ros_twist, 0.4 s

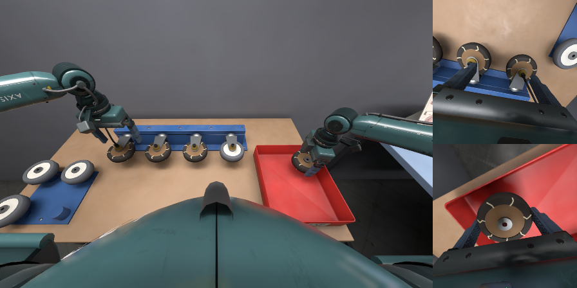R 417 -348 72, 0 0 -100, -98 18 0, 99. L 438 327 181, 1 -1 -100, -1 100 -1, 110. Base. Head 0 50. Camera 107 0 549, 64 0 -77, 0 -100 0

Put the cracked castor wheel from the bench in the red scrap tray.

right_twist: {linear: {x: 0.002, y: 0.000, z: -0.113}, angular: {x: 0.00, y: 0.00, z: 0.00}}
right_gripper: {position: 0.086}
left_twist: {linear: {x: 0.000, y: 0.000, z: 0.000}, angular: {x: 0.00, y: 0.00, z: 0.00}}
left_gripper: {position: 0.110}
cmd_vel: {linear: {x: 0.000, y: 0.000}, angular: {z: 0.000}}
head: {pan: 0.00, tilt: 0.00}
